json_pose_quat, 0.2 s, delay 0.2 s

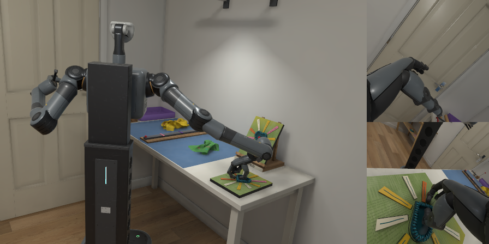R -63 -642 18, -1 0 -100, 32 95 0, 6, tips 17 30 108, 25 60 109, 6 45 63, -14 43 57. L 365 422 381, 91 -40 -12, -41 -90 -11, 96, tips 17 13 122, 29 -106 123, 6 -107 125, -18 -107 121. Camera -1472 -352 683, 96 0 -27, 3 -100 8
{"right": {"position": [-0.063, -0.642, 0.018], "rotation": [0.005, -0.163, -0.987, -0.001], "gripper": 0.006, "thumb": [0.017, 0.030, 0.108], "index": [0.025, 0.060, 0.109], "middle": [0.006, 0.045, 0.063], "ring": [-0.014, 0.043, 0.057]}, "left": {"position": [0.365, 0.422, 0.381], "rotation": [0.102, 0.722, -0.193, 0.657], "gripper": 0.096, "thumb": [0.017, 0.013, 0.122], "index": [0.029, -0.106, 0.123], "middle": [0.006, -0.107, 0.125], "ring": [-0.018, -0.107, 0.121]}}

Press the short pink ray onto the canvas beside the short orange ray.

{"right": {"position": [-0.062, -0.641, 0.028], "index": [0.025, 0.061, 0.110], "middle": [0.006, 0.043, 0.069], "ring": [-0.014, 0.041, 0.062]}, "left": {"rotation": [0.102, 0.722, -0.193, 0.656]}}
